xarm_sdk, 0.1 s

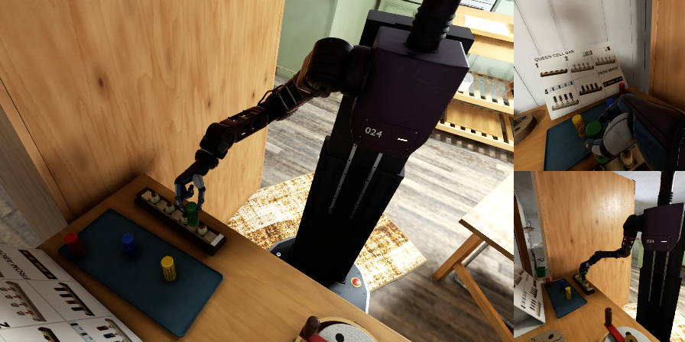R 321 -390 131, 65 44 -62, 56 -83 0, 13, tips 13 21 105, 13 56 105, 5 37 55, -8 34 50, -18 33 45. Base. Camera 742 -116 739, -70 -19 -69, -34 94 8
arm.set_servo_cartesian([320.5, -390.3, 131.0, -179.6, -52.0, 33.4])
arm.set_gripper_position(133)
arm.move_thumb(12.8, 21.0, 104.7)
arm.move_index(12.5, 55.9, 105.2)
arm.move_middle(5.4, 36.6, 55.1)
arm.move_ring(-8.3, 33.8, 50.3)
arm.move_little(-17.6, 32.6, 45.5)
base.move(0.0, 0.0, 0.0)

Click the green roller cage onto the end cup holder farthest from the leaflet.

arm.set_servo_cartesian([312.3, -374.3, 132.7, -179.4, -52.2, 33.6])
arm.set_gripper_position(0)
arm.move_thumb(13.7, 31.9, 102.2)
arm.move_index(14.2, 45.4, 102.6)
arm.move_middle(5.4, 37.0, 53.6)
arm.move_ring(-8.4, 33.9, 49.6)
arm.move_little(-17.2, 32.5, 44.7)
